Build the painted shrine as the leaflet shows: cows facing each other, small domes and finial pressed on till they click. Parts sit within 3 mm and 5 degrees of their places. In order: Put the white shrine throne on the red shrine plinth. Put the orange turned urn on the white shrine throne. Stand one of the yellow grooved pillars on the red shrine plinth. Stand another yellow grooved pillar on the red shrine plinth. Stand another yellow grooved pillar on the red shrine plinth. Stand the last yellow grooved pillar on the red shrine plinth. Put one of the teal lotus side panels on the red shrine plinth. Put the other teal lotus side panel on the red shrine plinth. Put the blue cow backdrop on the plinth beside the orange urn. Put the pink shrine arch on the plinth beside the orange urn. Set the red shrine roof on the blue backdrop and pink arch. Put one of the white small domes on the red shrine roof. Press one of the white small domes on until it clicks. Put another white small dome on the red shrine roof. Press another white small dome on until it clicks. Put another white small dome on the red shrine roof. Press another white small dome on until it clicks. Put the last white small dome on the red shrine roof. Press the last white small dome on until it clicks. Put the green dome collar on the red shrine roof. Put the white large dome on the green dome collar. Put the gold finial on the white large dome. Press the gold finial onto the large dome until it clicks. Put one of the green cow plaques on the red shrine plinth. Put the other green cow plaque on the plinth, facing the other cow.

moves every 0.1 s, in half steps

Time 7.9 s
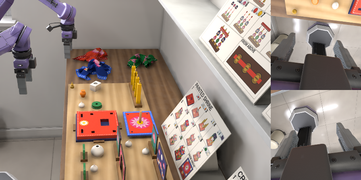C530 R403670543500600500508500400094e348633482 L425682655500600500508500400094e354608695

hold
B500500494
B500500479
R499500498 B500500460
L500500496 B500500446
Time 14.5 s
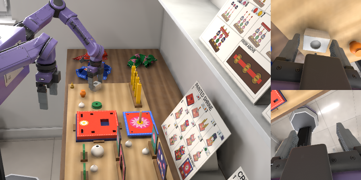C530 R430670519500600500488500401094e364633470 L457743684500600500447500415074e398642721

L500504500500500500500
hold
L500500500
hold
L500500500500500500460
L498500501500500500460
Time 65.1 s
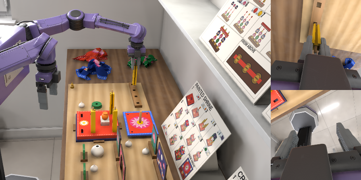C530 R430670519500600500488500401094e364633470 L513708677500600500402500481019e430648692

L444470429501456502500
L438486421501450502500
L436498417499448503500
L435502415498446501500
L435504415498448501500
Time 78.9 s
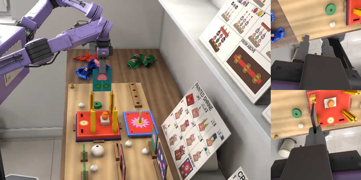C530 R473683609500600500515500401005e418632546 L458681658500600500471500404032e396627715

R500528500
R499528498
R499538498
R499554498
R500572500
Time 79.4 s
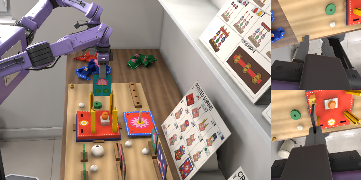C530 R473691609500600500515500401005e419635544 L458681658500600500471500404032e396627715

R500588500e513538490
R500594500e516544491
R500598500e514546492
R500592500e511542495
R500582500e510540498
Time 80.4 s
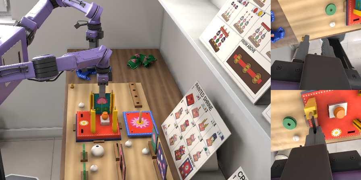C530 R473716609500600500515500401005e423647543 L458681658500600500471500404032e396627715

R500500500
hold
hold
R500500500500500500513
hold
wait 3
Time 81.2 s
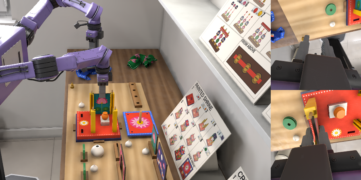C530 R473716609500600500515500401018e423647543 L458681658500600500471500404032e396627715

hold
R500476500
R498450495
R489424470
R479414439e486442430
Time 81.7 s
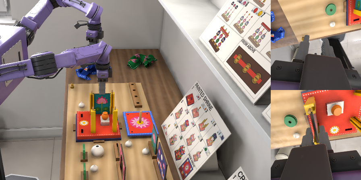C530 R472709607500600500515500401018e422644542 L458681658500600500471500404032e396627715

R465422404500502500500e480442393
R458436378500504500500e471446373
R452450364e462456362
R449460358500504500500e450462360
R448464357499504503500e444472365
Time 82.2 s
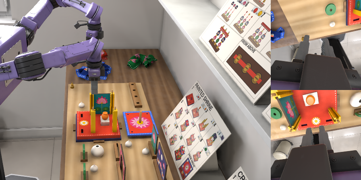C530 R465697584501600500513500401018e417634519 L458681658500600500471500404032e396627715

R448466357499504503500e435480371
R448466357499504503500e427486377
R448466357499504503500e418492381
R448466355499504503500e412498388
R448466355499504503500e407506395
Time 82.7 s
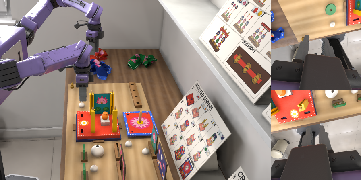C530 R455690557501600501510501401018e403631494 L458681658500600500471500404032e396627715

R448466355498504501500e400512400
R448466357498504501500e397520408
R448468357498504501500e398526419
R449468358499504503500e398528430
R452470368499504503500e405534440
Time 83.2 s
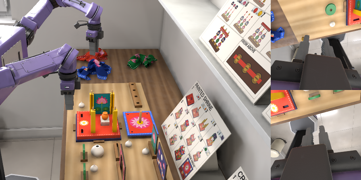C530 R446684530501600501508501400018e384634476 L458681658500600500471500404032e396627715

R458474383499504503500
R467480407
R476486432
R486492458
hold
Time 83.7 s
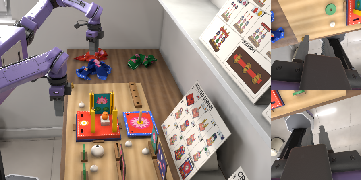C530 R441680514501600501506501400018e371640469 L458681658500600500471500404032e396627715

R496498491
hold
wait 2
R500500500 B500500501
B500500507
B500500519
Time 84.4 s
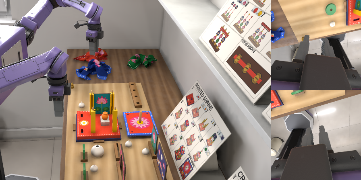C530 R441680514500600500507500400018e371640469 L457681658500600500472500404032e396627715

R501500502 B500500534
L500500504 B500500547
B500500558
R502500504 L498500505 B500500568
B500500575
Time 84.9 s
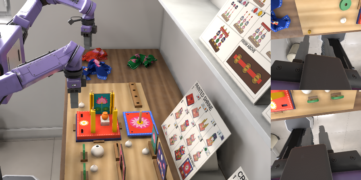C530 R454680532500600500523500403018e393640476 L446681677500600500488500401032e375627723

R501500502 B500500579
B500500581
R499498503 B500500580
B500500577
B500500570
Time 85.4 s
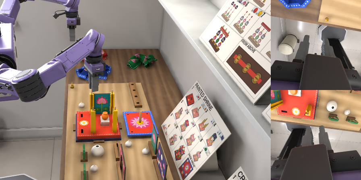C530 R468680566500600500549500413018e425639495 L420681703500600500516500401032e340627727

R499500498 B500500562
B500500551
L501500497 B500500539
R500500496 B500500525
L503500497
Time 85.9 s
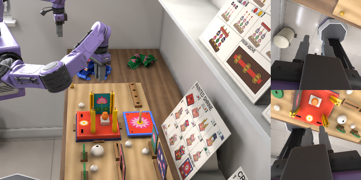C530 R472680588500600500563500422018e441639511 L402681715500600500532500405032e318627725

R500500496
hold
hold
hold
hold
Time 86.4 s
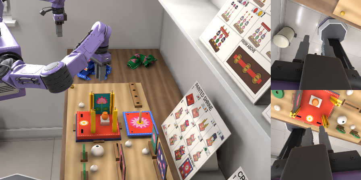C530 R472680587500600500563500423018e441640510 L402681714500600500533500405032e318627725

R514508492500514500506
R532518479500530500500
R559532465500554500500
R577542452500572500500
R589550444500584500500
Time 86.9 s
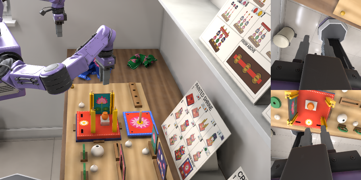C530 R479684584500600500545500411024e441641509 L402681714500600500533500405032e318627725

R594554442500590500500
R596556441499592498500e506520499
R598556440499592498500
R597556439499594498500
R597556439499594498500
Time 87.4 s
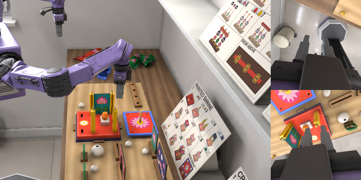C530 R497694573500600500486500401024e442644510 L402681714500600500533500405032e318627725

R597556439499594498500
R598556440499592498500
R600556440499592498500e524504533
R600556440499594498500e529510540
R600556440499594498500
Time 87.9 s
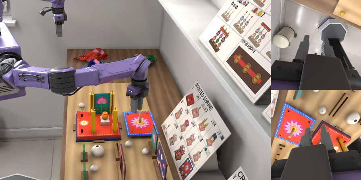C530 R516705561499600500432499427024e446645515 L402681714500600500533500405032e318627725

R596554441499592498500
R590550446498584496500
R578542454500574496500
R562534463500558496500
R545524473501544497500
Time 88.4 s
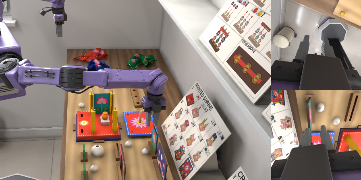C530 R532715551499600500404499473024e453648527 L402681714500600500533500405032e318627725

R528514483499526498500
hold
hold
hold
hold
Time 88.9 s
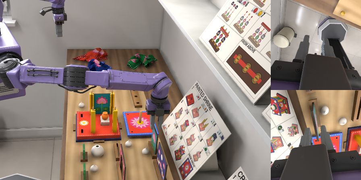C530 R536716549500600500401500484024e455649530 L402681714500600500533500405032e318627725

R503520501
R503540501502502499500
R502550499
R502546499
R500532500
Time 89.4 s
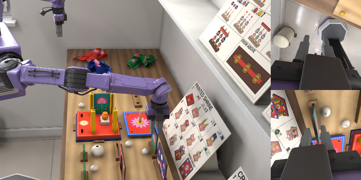C530 R536723549500600500401500485024e455652531 L402681714500600500533500405032e318627725

hold
hold
hold
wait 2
R499500498500500500476
hold
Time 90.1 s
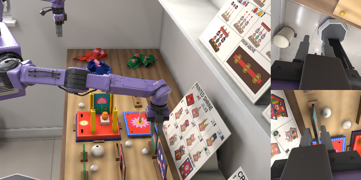C530 R536725549500600500401500485015e456652531 L402681714500600500533500405032e318627725

hold
hold
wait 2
R500474500
R500450500e495484494
R495420504500496500500e492476486
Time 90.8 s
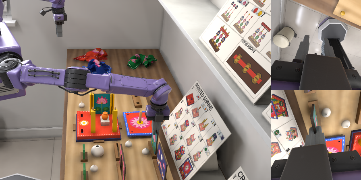C530 R536722549500600500401501485005e455651531 L402681714500600500533500405032e318627725

R485404507500490500500
R468402512500476500500
R452410520500462500500
R440426523500452500500
R433440526499448503500
